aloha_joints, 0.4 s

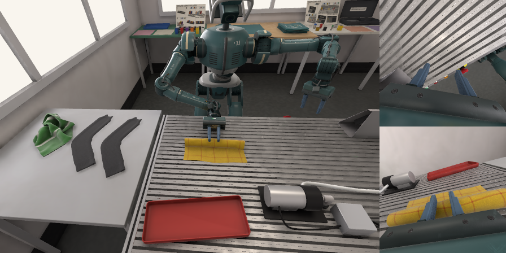R joints 68 23 -102 100 -18 -80 -75, 585 -55 49, 99 -1 -15, -1 -100 -1, 30. L joints 123 76 -121 107 93 -88 -20, 417 412 115, 6 5 -100, -74 -66 -8, 62. Torso joints 306. Base. Camera 1173 -95 646, -74 -9 -66, -9 100 -4
[2.149, 1.333, -2.104, 1.866, 1.626, -1.534, -0.345, 0.56, 1.192, 0.409, -1.777, 1.738, -0.313, -1.399, -1.306, 0.27, 0.306, 0.000, 0.000, 0.000]

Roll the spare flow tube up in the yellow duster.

[2.149, 1.332, -2.104, 1.865, 1.627, -1.533, -0.345, 0.56, 1.198, 0.391, -1.766, 1.660, -0.303, -1.336, -1.298, 0.27, 0.306, 0.000, 0.000, 0.000]
